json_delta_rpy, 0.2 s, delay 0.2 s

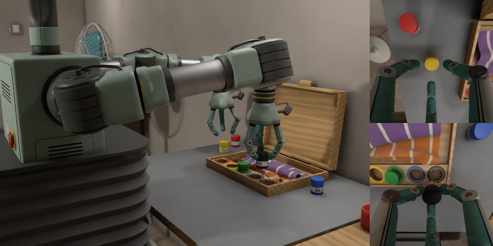R 572 -104 109, 0 0 -100, -50 -86 0, 30, tips 0 -23 146, 21 12 146, -20 11 146. L 693 254 87, 10 -1 -100, 50 -87 6, 50, tips 0 33 146, 28 -17 146, -29 -17 146. Base. Camera -166 -958 451, 48 85 -22, 87 -50 -1

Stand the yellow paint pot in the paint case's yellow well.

{"right": {"position": {"x": 0.9, "y": -0.2, "z": -4.2}, "grip": 0.11}}
